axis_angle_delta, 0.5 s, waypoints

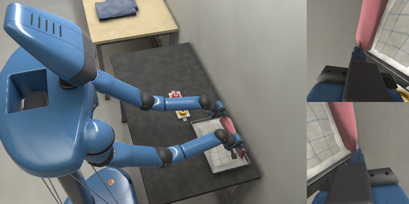R 820 -147 136, 68 0 -73, 73 -1 68, 3. L 820 74 136, 68 0 -73, -73 0 -68, 2. Base. Camera 125 -770 1508, 18 59 -78, 96 -27 2

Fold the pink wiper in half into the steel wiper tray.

right position: -5.4 0.1 -4.7; rotation: -0.05 0.92 0.38 0.9; gripper: 0.0
left position: -5.3 0.0 -4.8; rotation: -0.09 1.00 0.02 0.9; gripper: 0.0
base: 0.0 0.0 0.0
